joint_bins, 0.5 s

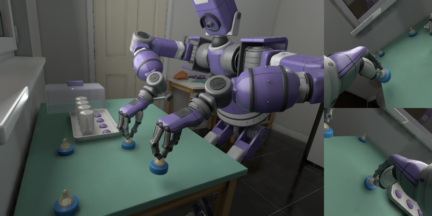R joints 130 11 -120 104 -140 62 -75, 540 68 829, 14 3 -99, 97 21 14, 3, tips 16 36 124, 24 55 126, 7 54 125, -10 40 59. L joints 115 80 -98 126 30 -50 71, 525 292 876, 26 0 -97, -97 -1 -26, 2, tips 15 -39 124, 24 -54 125, 6 -58 125, -10 -43 56. Torso joints 354. Base. Camera 750 676 1142, -46 -83 -30, -88 47 7

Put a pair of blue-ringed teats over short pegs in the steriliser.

138 133 133 134 138 129 122 0 128 128 128 127 127 127 128 128 128 128 129 127 126 116 131 131 126 120 131 0 127 127 128 128 128 128 128 128 128 128 128 128 128 128 128 128
